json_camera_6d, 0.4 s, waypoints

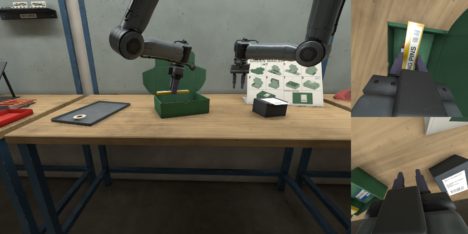R 354 -174 1039, 2 94 34, 98 6 -21, 33. L -12 -140 964, -19 94 28, -24 -32 91, 35. Base. Camera 323, -2 -94 -34
{"right": {"position": [0.354, -0.174, 1.039], "rotation": [0.221, -0.335, 0.916, 0.975, 0.058, -0.214], "gripper": 0.033}, "left": {"position": [-0.012, -0.140, 0.964], "rotation": [-0.951, -0.105, -0.289, -0.242, -0.324, 0.914], "gripper": 0.035}, "base": [0.000, 0.000, 0.000]}

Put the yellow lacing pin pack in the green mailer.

{"right": {"position": [0.354, -0.174, 1.039], "rotation": [0.221, -0.334, 0.916, 0.975, 0.058, -0.213], "gripper": 0.033}, "left": {"position": [0.034, -0.096, 0.992], "rotation": [-0.940, -0.085, -0.332, -0.289, -0.320, 0.902], "gripper": 0.032}, "base": [0.000, 0.000, 0.000]}
